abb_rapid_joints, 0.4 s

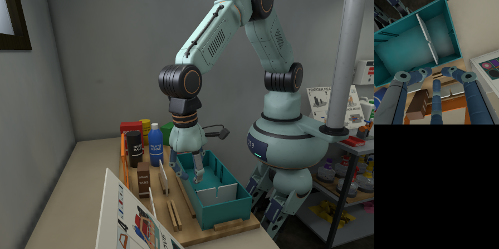R joints -28 40 85 0 56 -10, 466 269 143, -12 -1 -99, 78 62 -11, 22, tips 0 -19 146, 17 10 146, -16 9 146. Torso joints 303. Base. Camera 616 726 455, -27 -90 -33, -96 29 0
MoveAbsJ [-28.3,40.2,85.1,0.0,56.2,-9.7], vmax, fine, tool0;
g_MoveTo 22.4;
Set_thumb [0.0,-19.3,146.5];
Set_index [16.6,10.1,146.5];
Set_middle [-16.3,9.5,146.4];
Set_torso [303.2];
Set_base [0.0,0.0,0.0];

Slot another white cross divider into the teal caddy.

MoveAbsJ [-26.5,44.8,76.5,-1.3,56.9,7.0], vmax, fine, tool0;
g_MoveTo 22.5;
Set_thumb [0.0,-19.2,146.4];
Set_index [16.5,9.8,146.0];
Set_middle [-15.8,9.4,146.2];
Set_base [-0.1,-0.2,0.0];
